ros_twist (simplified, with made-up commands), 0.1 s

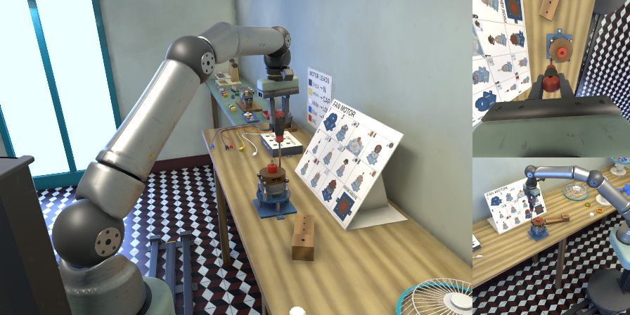R 652 -236 277, 0 0 -100, -54 84 0, 29. Base. Camera -439 -409 610, 89 25 -38, 25 -97 -7

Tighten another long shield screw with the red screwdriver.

twist: {linear: {x: -0.002, y: 0.008, z: 0.000}, angular: {x: 0.00, y: 0.00, z: -1.76}}
gripper: {position: 0.021}
cmd_vel: {linear: {x: 0.000, y: 0.000}, angular: {z: 0.00}}
